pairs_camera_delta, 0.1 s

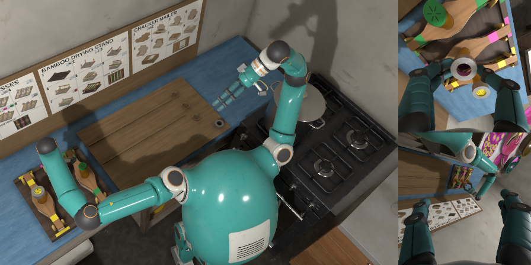R 79 -116 1248, -71 57 42, -22 38 -90, 126, tips 0 -75 146, 12 74 147, -12 74 147. L -567 175 1516, -12 53 84, 14 84 -52, 40, tips 0 29 145, 12 -28 147, -12 -28 146. Base. Camera 1600, 13 -54 -83

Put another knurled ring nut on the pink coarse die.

R: position x=+0 y=+0 z=+0 index index_x=+0 index_y=+0 index_z=+0 middle middle_x=+0 middle_y=+0 middle_z=+0 | L: position x=-1 y=+6 z=+9 rotation rx=+0.1 ry=+0.0 rz=+0.0 grip=-15 thumb thumb_x=+0 thumb_y=-17 thumb_z=-5 index index_x=+0 index_y=+14 index_z=-3 middle middle_x=+0 middle_y=+14 middle_z=-3 | base forward=+0 left=+0 turn_left=+0.0
